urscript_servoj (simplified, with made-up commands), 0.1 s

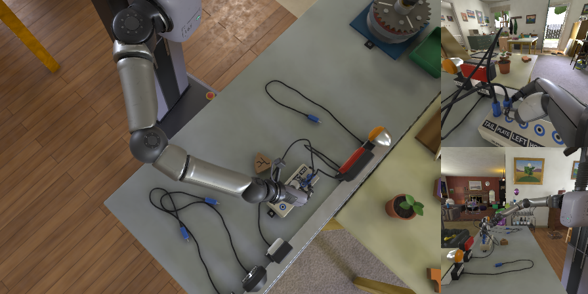R joints 82 51 75 72 -38 -17 6, 649 -163 943, 12 75 -65, 99 -16 0, 4, tips 13 27 104, 13 48 105, 6 38 53, -8 36 47. Torso joints 812. Base. Camera 525 -453 1937, -14 23 -96, 82 57 1
servoj([1.4399, 0.8904, 1.3135, 1.2547, -0.6631, -0.2950, 0.1055])
rq_move(244)
set_thumb([0.013, 0.027, 0.104])
set_index([0.013, 0.048, 0.105])
set_middle([0.006, 0.038, 0.053])
set_ring([-0.008, 0.036, 0.047])
set_torso([0.812])
set_base([0.000, 0.000, 0.0000])

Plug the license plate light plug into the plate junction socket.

servoj([1.3951, 0.8836, 1.3480, 1.2372, -0.6457, -0.2928, 0.0659])
rq_move(255)
set_thumb([0.015, 0.040, 0.100])
set_index([0.016, 0.035, 0.100])
set_middle([0.006, 0.037, 0.053])
